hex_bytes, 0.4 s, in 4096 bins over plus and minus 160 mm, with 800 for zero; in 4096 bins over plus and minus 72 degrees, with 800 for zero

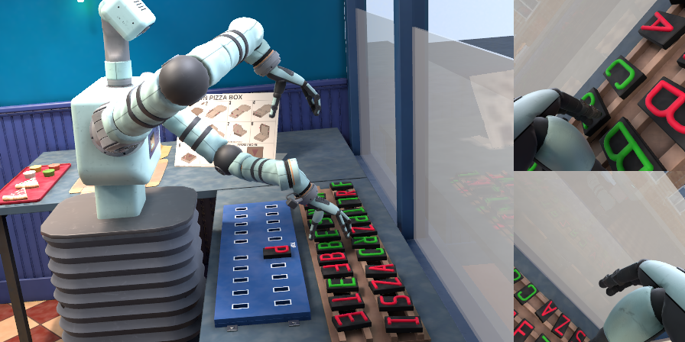R 59 316 1429, 0 100 0, 100 0 2, 81, tips 13 -10 103, 18 89 104, 3 90 105. L 138 687 1560, 0 100 1, -100 0 0, 81, tips 13 9 104, 18 -87 105, 4 -88 105. Base. Camera 743, -2 30 95, 100 8 0

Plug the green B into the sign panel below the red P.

80080080080080080000080080080080080080080080080081780A8E37FF80C800000800800800800800800800800800800800800
